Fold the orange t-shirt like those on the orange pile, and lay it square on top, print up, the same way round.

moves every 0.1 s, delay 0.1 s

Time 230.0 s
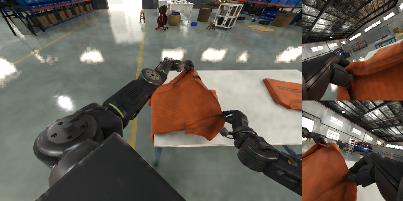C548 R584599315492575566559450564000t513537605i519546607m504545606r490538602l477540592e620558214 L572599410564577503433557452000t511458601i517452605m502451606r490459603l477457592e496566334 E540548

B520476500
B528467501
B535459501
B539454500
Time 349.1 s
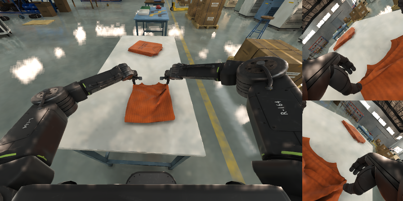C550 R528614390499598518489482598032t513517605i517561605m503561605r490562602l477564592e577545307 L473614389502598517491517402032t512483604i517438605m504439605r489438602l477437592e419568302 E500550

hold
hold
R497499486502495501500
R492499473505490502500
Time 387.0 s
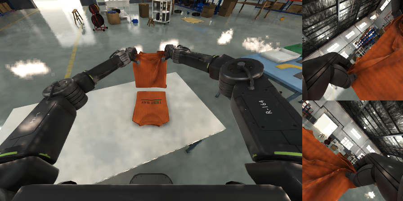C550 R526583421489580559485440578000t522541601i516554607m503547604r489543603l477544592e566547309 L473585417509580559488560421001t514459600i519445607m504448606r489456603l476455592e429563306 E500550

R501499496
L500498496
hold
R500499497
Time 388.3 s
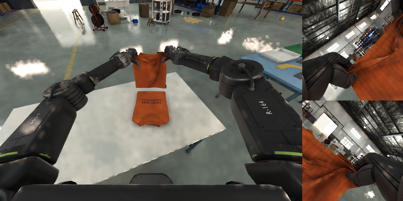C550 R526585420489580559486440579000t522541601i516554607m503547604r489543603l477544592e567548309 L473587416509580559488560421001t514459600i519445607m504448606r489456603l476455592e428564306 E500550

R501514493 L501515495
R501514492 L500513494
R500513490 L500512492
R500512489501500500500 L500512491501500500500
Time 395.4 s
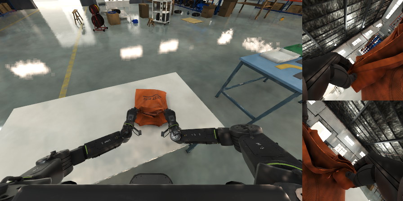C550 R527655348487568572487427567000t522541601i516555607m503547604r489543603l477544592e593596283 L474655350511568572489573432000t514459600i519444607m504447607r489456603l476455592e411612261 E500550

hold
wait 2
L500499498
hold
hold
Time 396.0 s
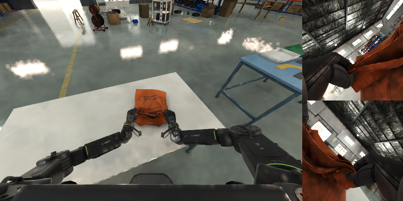C550 R527656348487568572487427567000t522541601i516555607m503547604r489543603l477544592e592597282 L474656350511568573490573433000t514459600i519444607m504447607r489456603l476455592e411612261 E500550

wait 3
R500500499501500500500 L500500499
R500504499502500501500 L500504498501500500500
R500508499 L500509496502500500500
R500511499502500501500 L500512494
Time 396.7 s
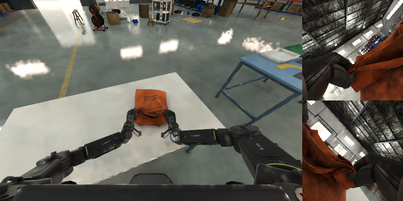C550 R527656348487568573488426566000t522541601i516555607m503547604r489543603l477544592e592597282 L474656350511568573490574433000t514459600i519444607m504447607r489456603l476455592e412613261 E500550

R500512498503500501500 L500512494502500500500
R500512498 L500511495502500500500
R501511498502500500500 L501510495502500500500
R500510498 L500510495502500500500
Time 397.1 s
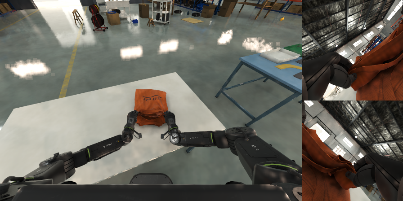C550 R527660348486565575488424564000t522541601i516555607m503547604r489543603l477544592e589600281 L474660348511566574490575435000t514459600i519444607m504447607r489456603l476455592e413614260 E500550

R500509497501500500500 L500509496
R500506498 L500507497
L500503498
hold
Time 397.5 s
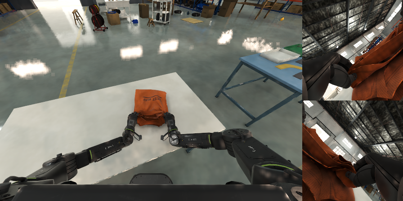C549 R527664348485564575488423563000t522541601i516555607m503547604r489543603l477544592e587602281 L474664347511565575490576436000t514459600i519444607m504447607r489456603l476455592e415615260 E500550

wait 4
R500500500 L500500500
hold
hold
hold
L500500499
R500499500t496523485i501475489m501492496l500501500 L500499500501499500500t503478487i497526489m500513494
R500496502t494509495i501483494m500497498r500504500l500504500 L500497502t501492496i498518494m500508496r500497500l500496500
R500494504t492491502i502494498m500504500r500509500l500508500 L500494504t499510503i498506497m499501498r501493499l501494500e499498506
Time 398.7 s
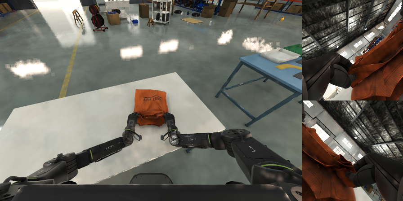C549 R527664348486564575488423563000t522541601i515555606m503547604r489543603l477545592e587602281 L474664348511565576490576436000t514459600i520444607m504447607r489456603l476455592e416615260 E500550

R500492505t491479504i502503499m500511501r500512500l499513500 L500493505t499521504i497497498m499494498r501489500l500487500
R500493503t490485503i502499499m500505501r500507500l500506500 L500493504t499517504i498501498m499499499r500493500l500494500
R500494501t492483501i502506499m500508500r500508500l500508500 L500494501t500518502i499494500m500493500r500491500l500492500
R500496495t497489500i501507500m500507500r500508500l501508500 L499496495t500510500i500494500m500494500r500492500l500492500
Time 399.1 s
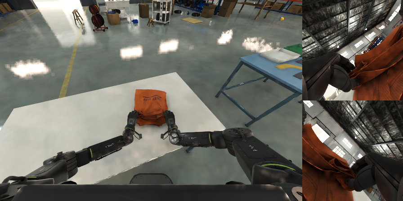C550 R527662349486564575488423563017t514525604i517555605m503555605r489554603l476556592e588601281 L474662349511564576491577437018t513475604i518445605m503444605r490446602l477444592e415615261 E500550

R501498488t500494500i500507500 L499498488t500505500
R501499483499500499500t502499500 L498499483499500500500
R502500481e508505487 L498500481t500499500
R502500481e509506485 L498500480
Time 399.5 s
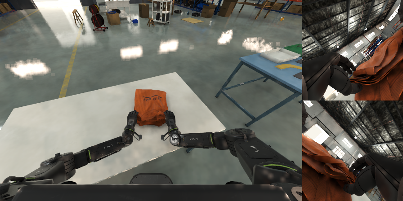C550 R527661346486565575488424563032t512516605i518561605m503562605r489561603l477563592e590601280 L474661346510565576490576436033t513484604i518439605m503438605r490439602l476437592e413614259 E500550

R502500480499500500500e508507484 L499500481499500500500
R502500481e508506484 L498500481
R502500481499500500500e508506484 L498500481
R502501481499500500500e507506485 L498500480499500500500
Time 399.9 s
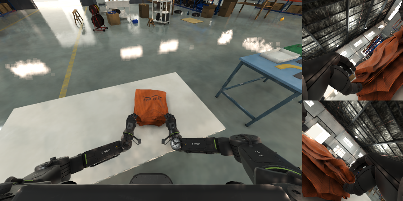C549 R528661340486566574488425565032t513517604i518562605m503562605r489562603l477563592e593603275 L473661340510566575491575435032t513483604i518439605m503438605r490438602l476437592e411614256 E500550

R502500481e508506484 L498500480
R504498484499500500500e509503485 L496498483499500500500
R508494489499500500500 L493494489499500500500
R511491494498500500500 L489491494498500500500
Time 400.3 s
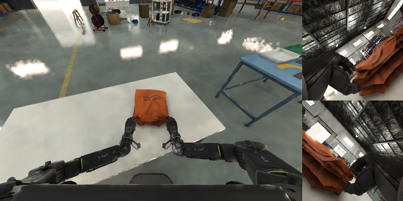C549 R529661334487567573488426566032t513517604i518562605m503562605r489562603l477563592e596605269 L472661333510567574491575434032t513483604i518439605m503438605r490438602l476437592e408614252 E500550

R513489497 L488489498498500500500
R513489498498500499500 L486489498498500501500
R513489498 L487489498498500500500
R513488498498500500500 L487489498498500500500
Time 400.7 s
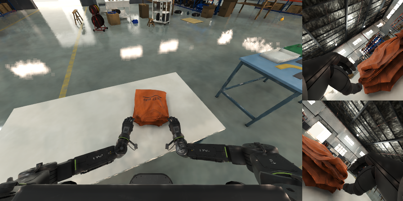C549 R533658332487569572487427567032t513517604i518562605m503562605r489562603l477563592e601602267 L468658332510568572490573432032t513483604i518439605m503438605r490438602l476437592e403611251 E500550

R514488498498500500500 L487489498498500500500
R511490498 L489491498
L493494498
R502498499
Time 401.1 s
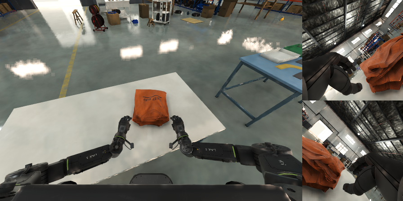C549 R537654332487570570487429569032t513517604i518562605m503562605r489562603l477563592e606598266 L464655331510570570490571430032t513483604i518439605m503438605r490438602l476437592e398607250 E500550

hold
hold
hold
R496491507497500499500
R492482515493500499500
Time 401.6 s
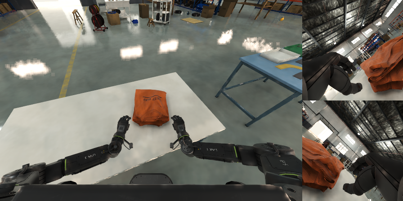C549 R538654332487570570487429569032t513517604i518562605m503562605r489562603l477563592e607598266 L463654331510570570490571430032t513483604i518439605m503438605r490438602l476437592e398607249 E500550

R489476521491500498500
R488475522491500498500
R487476522491500498500e497486521
R486479522491500499500
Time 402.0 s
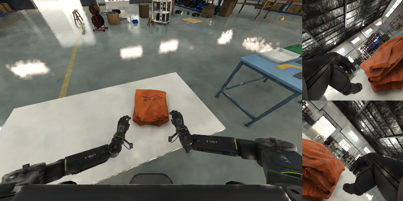C549 R535648338489577563486436576032t513517604i518562605m503562605r489562603l477564592e607595270 L463654331510570570490571430032t513483604i518439605m503438605r490438602l476437592e398607249 E500550

R485485523491500499500
R483492523492500499500
R482498524493500499500
R482502524493500499500
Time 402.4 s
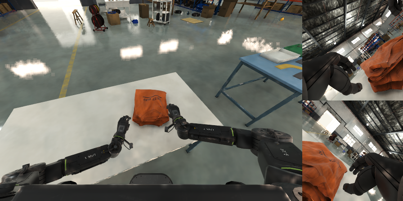C549 R530642346490583554485445582032t513517604i518562605m503562605r489562603l477564592e604591277 L463654331510570570490571430032t513483604i518439605m503438605r490438602l476437592e398607249 E500550

R482504525493500499500
R482505525493500498500e477497523
R483505523494500498500e477496522
R485507520494500499500
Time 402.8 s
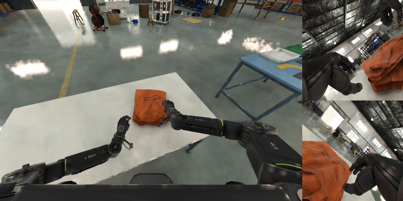C549 R523644355492588547484452587032t513517604i518562605m503562605r489562603l477564592e596591285 L463654331510570570490571430032t513483604i518439605m503438605r490438602l476437592e398607249 E500550

R488509514
R492512509498500500500
R495514503
R498515500
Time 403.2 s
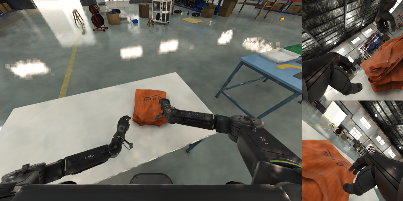C550 R518648361492591542484458589032t513517604i518562605m503562605r489562603l477564592e590591289 L463654331510570570490571430032t513483604i518439605m503438605r490438602l476437592e398607249 E500550

R498515498
R499513496
R500511493
R500507491
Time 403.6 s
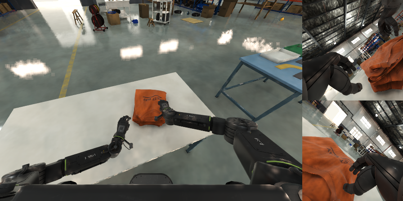C550 R518653361492591542484458589032t513517604i518562605m503562605r489562603l477564592e587594289 L463654331510570570490571430032t513483604i518439605m503438605r490438602l476437592e398607249 E500550

R500504488
R501502486
R501501485e505499497
R501501485
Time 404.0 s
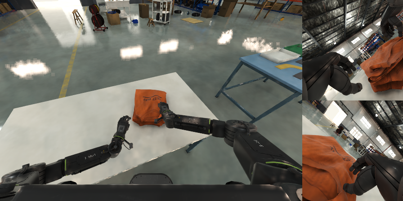C550 R517655357492591542484458589032t513517604i518562605m503562605r489562603l477564592e588596287 L463654331510570570490571430032t513483604i518439605m503438605r490438602l476437592e398607249 E500550

R501501485
R501501485
R501501485
R501502485
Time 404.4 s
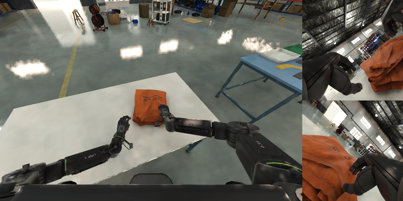C549 R518656352492591542484458589032t513517604i518562605m503562605r489562603l477564592e589596285 L463654331510570570490571430032t513483604i518439605m503438605r490438602l476437592e398607249 E500550

R501502485
R501502485
R501502485
R501502485
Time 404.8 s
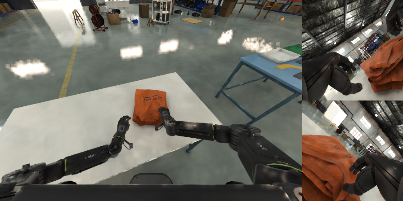C549 R518657347492591542484458589032t513517604i518562605m503562605r489562603l477564592e591598283 L463654331510570570490571430032t513483604i518439605m503438605r490438602l476437592e398607249 E500550

R501502485
R501502486
R502501486
R503498488e505498498
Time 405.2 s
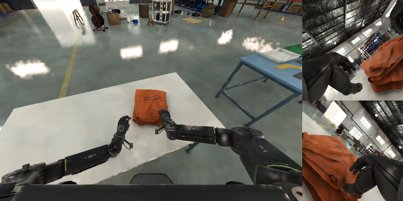C549 R518658342492591542484458589032t513517604i518562605m503562605r489562603l477564592e592599281 L463654331510570570490571430032t513483604i518439605m503438605r490438602l476437592e398607249 E500550

R505494490
R507489492502500500500
R509485494
R510483495503500501500
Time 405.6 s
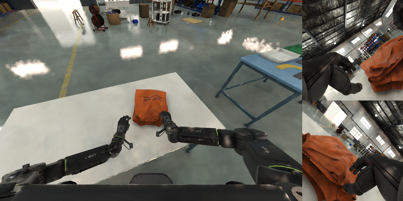C549 R520656339492590542484457589032t513517604i518562605m503562605r489562603l477564592e595598280 L463654331510570570490571430032t513483604i518439605m503438605r490438602l476437592e398607249 E500550

R510481496503500501500
R509482497503500501500
R507487498502500500500
hold
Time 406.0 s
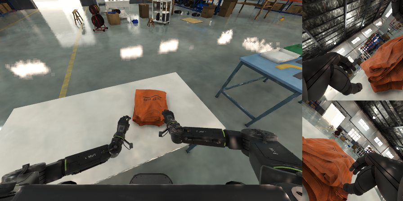C549 R523650338492589545484454587032t513517604i518562605m503562605r489562603l477564592e599595278 L463654331510570570490571430032t513483604i518439605m503438605r490438602l476437592e398607249 E500550

hold
hold
R497489508500501500500t500502500i500498500m500498500r500498500l500498500 L491487500497500501500t500502500i500497500m500498500r500497500l500497500
R493478517501503500500t500507499r500496500l500496500e493492515 L483475500495500501500t500503500m500497500r500496500
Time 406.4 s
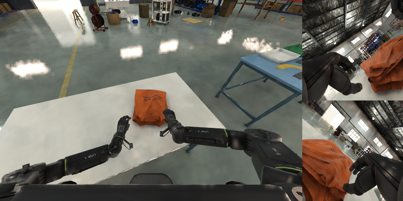C549 R524648338492588546484453587032t513517604i518562605m503562605r489562603l477564592e601595277 L463654331510570570490571430032t513483604i518439605m503438605r490438602l476437592e398607249 E500550

R490470524501504500500t500503500m500498500r500497500l500499500 L476465500493500501500t500504500i500496500m500496500r500496500l500496500
R490469525501504500500t500504500i500498500r500496500l500496500 L474463500493500501500
R490468525501504500500t501515496i499492498m500495498 L474463500493500501500t500504500i500496500m500496500r500496500l500496500e473463502
R491468525501504500500t500503500i500496500m500495500r500496500l500495500 L475463500493500501500t500502500i500498500m500498500r500498500l500498500e474461502
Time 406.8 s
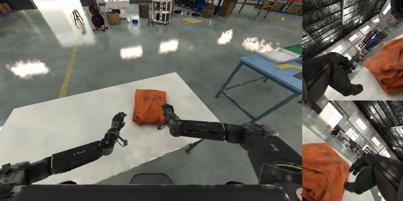C549 R521640345493588547488453587026t513521604i518560605m503560605r489558603l477561592e598592283 L456644331509576565490566425040t513487604i518435605m503434605r490434602l476432592e390598249 E500550

R490469525501504500500t500501500i500497500 L475463500493499501500t500504500i500496500m500496500r500496500l501496500
R490471526501504500500t499497502i500498501m500497501r500497500l500497500 L475464500493499501500t500502500i500498500m500498500r500498500l501498500
R489473527501504500500t500499500i500500501m500499500 L474464500494498501500t500507500i500493500m500494500r500493500l501497500
R490475527501505500500t501510497i500495499m500497499r500498500l500498500e481489519 L474464500494497501500t500502500i500498500m500498500r500498500l500499500
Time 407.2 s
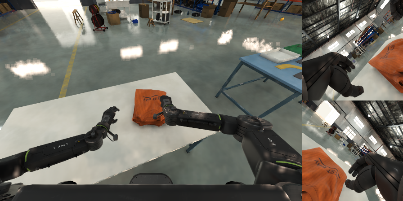C550 R518629354496588548492452587016t513526604i518554605m503555605r489554603l477556592e593589289 L447631331508581558489559420047t513490604i518431605m503431605r490430602l477428592e381583248 E500550

R489477527501505500500t500500501i500499500m500499500 L473464499495496501500t500507500i500494500m500494500r500494500l500496499
R489478528501505500500t501506498i500495498m500498499r500498500l500498500 L473465499495496501500t500502500i500498500m500498500r500498500l500498500
R489479528501505501500t499496502i500500501m500499501 L473466499495495500500t500507500i500493500m500493500r500493500l500494498
R489479528501505501500t500502500i500498500m500499500r500498500l500498500 L473465500495495500500t500502500i500498500m500498500r500498500l500497499
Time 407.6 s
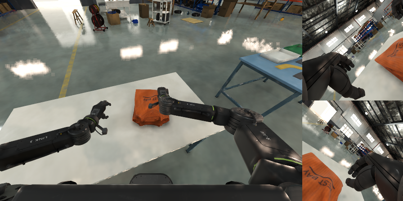C550 R514621365499587549497451587009t513530604i518551605m503553605r489552603l477554592e586585295 L437619331505585552492553415058t512496604i518425605m503425605r490425603l477425591e375569245 E500550

R489479528501505500500t501510497i500495499m500497499 L473465500494495501500t500507500i500494500m501493500r500494500l500494497
R490479528501505500500t500499500i500499500m500499500r500498500l500498500e476488515 L473464500494496501500t500502500i500498500m501498500r500498500l500497499
R490479528501505500500t500503499i500498500m500498500 L474464500495496501500t500507500i500493500m500493500r500493500l500494497
R490480526501505500500t499494502i500501501 L475466499495496500500t500509499i500491499m500491500r500492500l500494497
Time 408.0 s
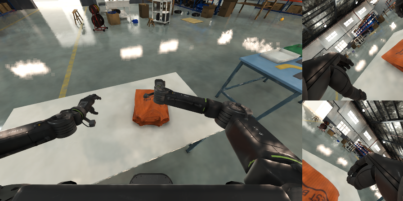C550 R510614375502587549502451587001t514536602i518548604m503550604r489550603l477552592e578583300 L427607331502589546497546411069t512502605i518420605m504420605r489419603l477419589e373556240 E500550

R493486517t500501500i500499500 L484477499l500495497
Rt501509497i500495498m500498499 L492488499m500495500r500495499
R501497501t500501500i500499500m500499500
Rt499495502i500502501
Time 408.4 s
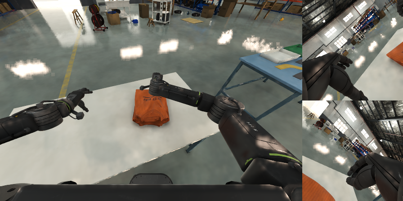C550 R507609382504587549506451587001t513535603i518547605m503549605r489549603l477551592e572579304 L420599331500591542500542409081t512510603i518411604m503411605r489411603l477415587e373548236 E500550

hold
Rt500496501
hold
R501500498
L502500498
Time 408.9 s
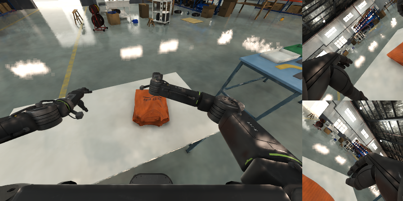C550 R507609382504587550506450587006t513530604i518549605m503548605r489549603l477551592e571579304 L420599331500591542500542409081t512510603i518411604m503410605r489410602l477415587e372548236 E500550

hold
hold
hold
hold
R501502499e499502501 L501502499e500506501
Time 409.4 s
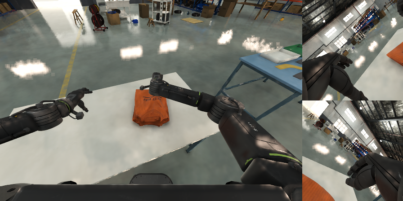C550 R507609382504587550506450587006t513530604i518549605m503548605r489549603l477551592e571580304 L420599331500591542500542409081t512510603i518411604m503410605r489410602l477415587e372548236 E500550

R501508499e499508501 L501508499e500512501
R501516499e499517500 L501516499e500520501
R501524499e499523500 L501523499e500524502
R501530499e499528499 L501529499e500529503
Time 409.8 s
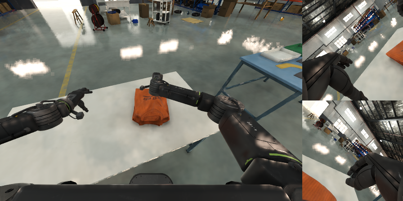C549 R507609382504587550506450587006t513530604i518549605m503548605r489549603l477551592e571578304 L420599331500591542500542409081t512510603i518411604m503410605r489410602l477415587e372547236 E500550

R501530499e499529499 L501530498e500529502
R502527498e499528500 L501527498e500529502
R502526498e499527500 L501527498e500528502
R502524498e499525500 L501524498e500527502
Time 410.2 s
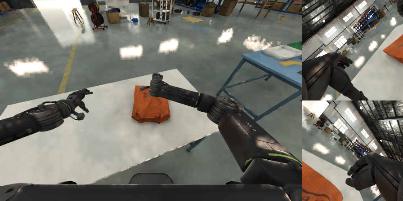C550 R507610382504587550506450587006t513530604i518549605m503548605r489549603l477551592e571579303 L420600331500591542500542409081t512510603i518411604m503410605r489410602l477415587e372547236 E500550

R501523499e499523501 L501522499e500525502
R501523499e499524501 L501523499e500526502
R501525499e498526501 L501526499e500528502
R501525499e499526500 L501525499e500528501
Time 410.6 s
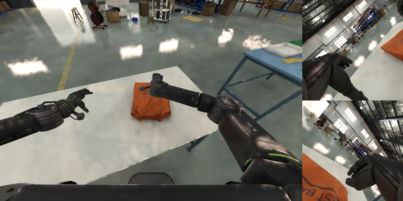C550 R507610382504587550506450586006t513530604i518549605m503548605r489549603l477551592e571579303 L420600331500591542500542409081t512510603i518411604m503410605r489410602l477415587e372547236 E500550

R501524499e499525500 L501524499e500526501
R501523499e499524500 L501523498e500525501
R501523499e499524500 L501522498e500525501
R501520499e499522501 L501520499e500524501
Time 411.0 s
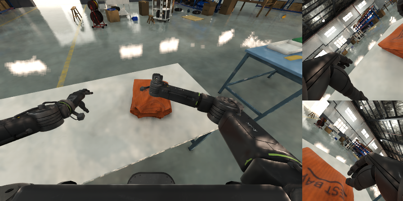C550 R507611382504587550506450587006t513530604i518549605m503548605r489549603l477551592e571579303 L420601331500591542500542409081t512510603i518411604m503410605r489410602l477415587e372548236 E500550

R501515499e500519502 L501515499e500521500
R501508499
L501502499
hold
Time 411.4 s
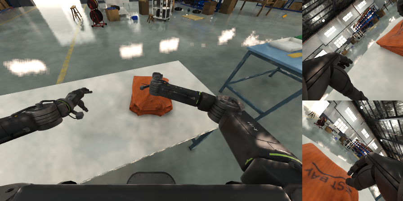C550 R507609382504587550506450587006t513530604i518549605m503548605r489549603l477551592e572579304 L420599331500591542500542409081t512510603i518411604m503410605r489410602l477415587e372548236 E500550

hold
hold
R501508504
R502515509
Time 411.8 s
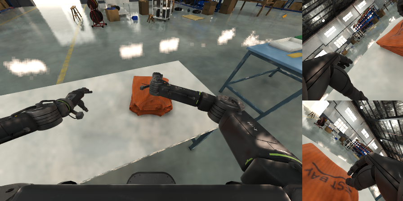C550 R507609382504587550506450586006t513530604i518549605m503548605r489549603l477551592e572579304 L420599331500591542500542409081t512510603i518411604m503410605r489410602l477415587e372548236 E500550

R503520512501501501500
R503520511
R503517510
R503514508500500500500
